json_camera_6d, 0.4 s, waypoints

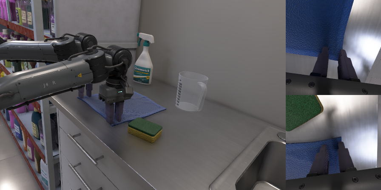R -100 80 658, -11 92 37, -75 17 -64, 23. L -241 -4 801, -12 92 37, -75 16 -64, 23. Base. Camera 1255, 11 -92 -37
{"right": {"position": [-0.100, 0.080, 0.658], "rotation": [0.653, 0.352, -0.671, -0.749, 0.169, -0.641], "gripper": 0.023}, "left": {"position": [-0.241, -0.004, 0.801], "rotation": [0.649, 0.353, -0.674, -0.752, 0.159, -0.640], "gripper": 0.023}, "base": [0.000, 0.000, 0.000]}

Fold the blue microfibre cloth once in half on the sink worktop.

{"right": {"position": [-0.100, 0.084, 0.658], "rotation": [0.645, 0.356, -0.676, -0.756, 0.162, -0.635], "gripper": 0.023}, "left": {"position": [-0.244, -0.003, 0.802], "rotation": [0.649, 0.348, -0.676, -0.752, 0.165, -0.638], "gripper": 0.023}, "base": [0.000, 0.001, 0.000]}
